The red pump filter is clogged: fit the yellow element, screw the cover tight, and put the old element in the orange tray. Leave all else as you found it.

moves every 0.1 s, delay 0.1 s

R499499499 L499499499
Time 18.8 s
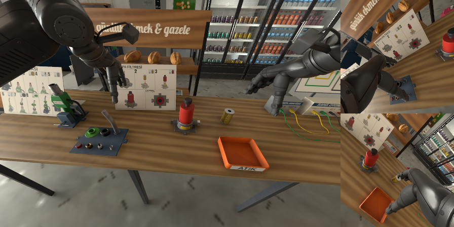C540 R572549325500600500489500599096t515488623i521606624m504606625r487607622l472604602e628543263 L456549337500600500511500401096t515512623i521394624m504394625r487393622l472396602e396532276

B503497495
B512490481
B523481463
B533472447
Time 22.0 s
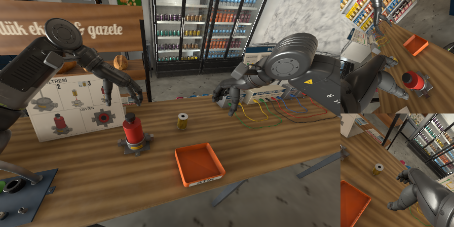C540 R552564338500600500469500595077t515501624i521593625m504593625r488594622l473595607e621546275 L458562336500600500400500500095t515508624i521400626m504398625r488397622l473402606e397550281

L501516498501549500500e535489519
L501516498500549500500e535475515
L500512498500540501500e529471509
R499499498 L500511498500531501500e524470504
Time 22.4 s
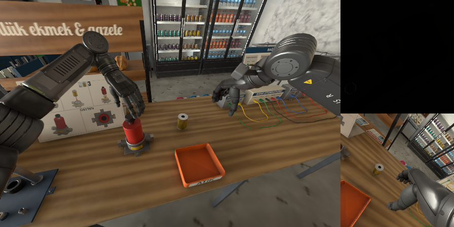C540 R552564338500600500469500595077t515501624i521593625m504593625r488594622l473595607e620546275 L459570335500600499427501569095t515508624i521400626m504398625r488397622l473402606e414544289

L499510499501526500500e522467502
L499509499501525500500e526465500
L498509499500525500500e532469500
Re499499501 L498508499500523500500e537472500
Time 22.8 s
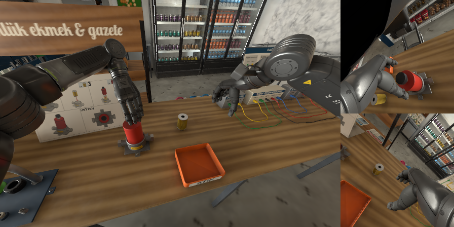C540 R551565338500600500469500595077t515501624i521593625m504593625r488594622l473595607e620546276 L459574335500600500458500591095t515508624i521400626m504398625r488397622l473402606e424530289

L498506499500516500500e527481500
Le514492501
L498502499500502500500
hold
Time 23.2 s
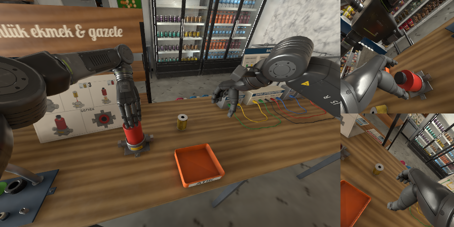C540 R551565339500600500469500595077t515501624i521593625m504593625r488594622l473595607e620547276 L459577336500600500471501596095t515508624i521400626m504398625r488397622l473402606e430526290

hold
hold
hold
hold
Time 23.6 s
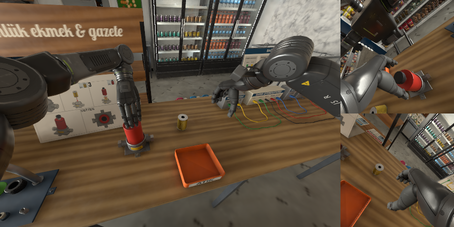C540 R551565338500600500469500595077t515501624i521593625m504593625r488594622l473595607e620547276 L459577336500600500471501596095t515508624i521400626m504398625r488397622l473402606e431526290

R499498498 L498498498
R499497498 L498498497
hold
hold
hold
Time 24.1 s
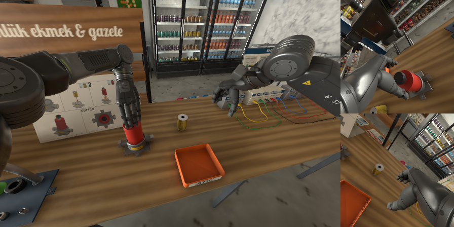C540 R551565338500600500469500595077t515501624i521593625m504593625r488594622l473595607e620547276 L458576336500600500471500596095t515508624i521400626m504398625r488397622l473402606e430526289

L501509501500505500500
L502519503500510500500
L502525502500511500500
R499499499 L501524501500510500500
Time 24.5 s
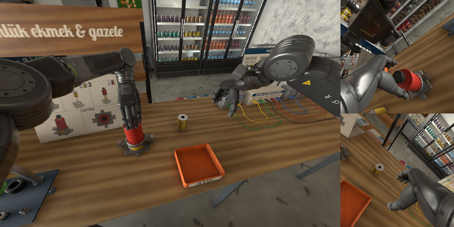C540 R551565338500600500469500595077t515501624i521593625m504593625r488594622l473595607e620547276 L459580337500600499478501597095t515508624i521400626m504398625r488397622l473402606e432528291

L500521499500509500500
L499518499501507500500e499514504
L499510499501504500500e498511503
L498503499
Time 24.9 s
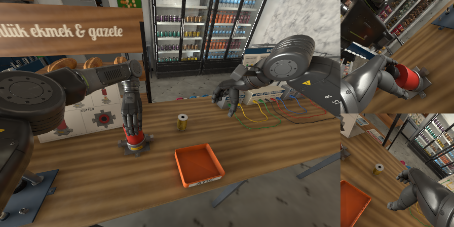C540 R551564338500600500469500595077t515501624i521593625m504593625r488594622l473595607e620547276 L459590337500600500491500600095t515508624i521400626m504398625r488397622l473402606e433534293

hold
L499499498
Lt500497500m500503500r500503500l500504502
L500500499500499500500t500491500i500504499m500508500r500508500l500509503
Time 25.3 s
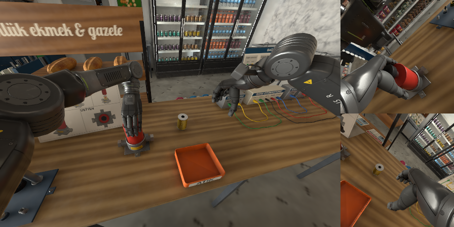C540 R551564338500600500469500595077t515501624i521593625m504593625r488594622l473595607e620546276 L459590337500600500492500600094t515508624i521400626m504398625r488398622l473403606e433534292

L500499499500498500500t500488500i500508499m500512500r500512500l500511503
Lt500489500i500509499m500512500r500512500
L499499498500499500500t500489500i500510500m500512500r500511500e498505501
L499499498500498500500t500495500i500499500m500499500r500505500l500501500
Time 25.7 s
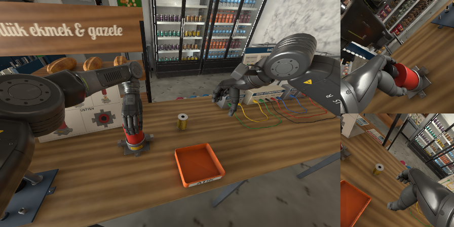C540 R551564338500600500469500595077t515501624i521593625m504593625r488594622l473595607e620546276 L460590337500600500490500599071t515495624i521408625m504409626r488413622l473414609e432535293

L499499499500496500500t500494500i500503500m500501499l500498500
L499499500500493500500t501481499i500510500m500504499
L499499498500488500500t503469496i499518500m500510499e490507500
L499499498500480500500t504466495i499520500m500512499
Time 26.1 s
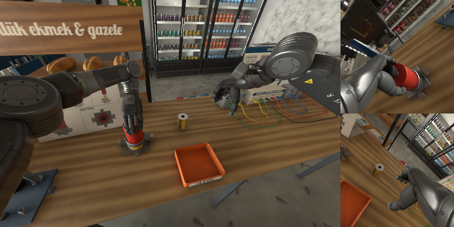C540 R551564338500600500469500595077t515501624i521593625m504593625r488594622l473595607e620546276 L459590337500600500480500598069t512493624i523409625m504408625r488415622l473412609e429536292

L499499498500471499500t507466494i498520499m500513499r500501500l500501500
L500499498501460499500i497520499l500502500
L500499497501450500500t510466494e449503483
L500499497500445500500e442511477
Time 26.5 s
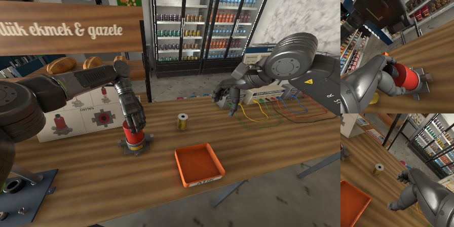C540 R551564338500600500469500595077t515501624i521593625m504593625r488594622l473595607e620546275 L459590336499600500433499574068t515493624i522409625m504410625r488415622l473414609e415537288

L499499497500445499500t505467494m500511499
L500499497501445499500t504468495i498518499m501510499
L501499496501445500500t503470496i498517500m501509500e459485466
L501499497500446500500t502472497i498516500e469477467
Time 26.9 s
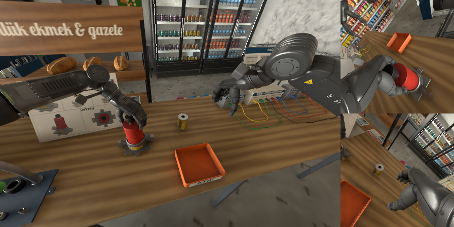C540 R551564338500600500469500595077t515501624i521593625m504593625r488594622l473595607e621546275 L460590336499600500400499504068t516493624i521409625m503410625r488415622l473414609e395536276

L501499497500448499500t502474497i499515500m501508500
L502499497500453499500
L502499498501458500500t503472497e506457482
L503499498500462501500t504470496i499516500m501509499
